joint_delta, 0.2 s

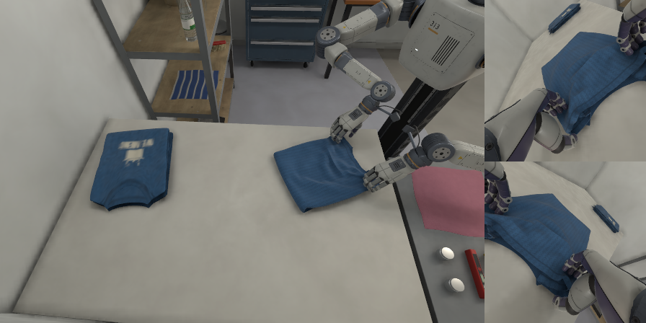R joints 72 13 -95 107 35 -93 99, 480 49 831, -1 0 -100, 100 -5 -1, 52, tips 15 13 124, 21 80 125, 4 80 125, -12 81 121, -28 83 109. L joints 32 62 -44 118 45 -63 35, 510 262 834, 0 0 -100, -97 25 0, 52, tips 15 -14 124, 21 -80 125, 4 -81 125, -13 -81 122, -27 -83 109. Torso joints 653. Base. Camera 1131 430 1641, -22 -49 -84, -89 45 -2

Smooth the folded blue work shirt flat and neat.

R500501500499499502498499t500500500m500500500r500500500 L500499500499500500500501t500500500i500501500m500501499r500500500l500500500 B500500500
